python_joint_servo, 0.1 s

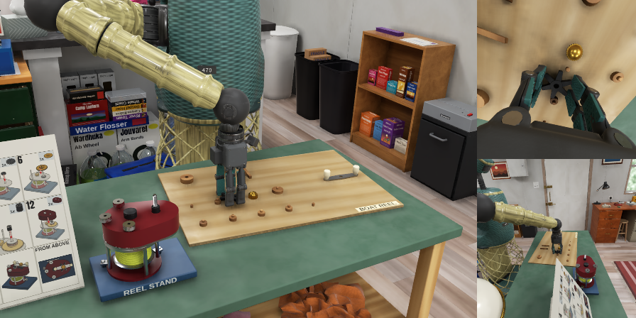R joints 107 18 61 105 -79 -64 -31, 667 71 28, 0 0 -100, 93 36 0, 48. Torso joints 551. Camera 1755 49 631, -91 3 -42, 3 100 2
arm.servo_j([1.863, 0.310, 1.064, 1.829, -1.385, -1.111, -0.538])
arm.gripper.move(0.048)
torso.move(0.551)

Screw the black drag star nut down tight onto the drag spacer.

arm.servo_j([1.867, 0.318, 1.080, 1.832, -1.381, -1.127, -0.540])
arm.gripper.move(0.038)
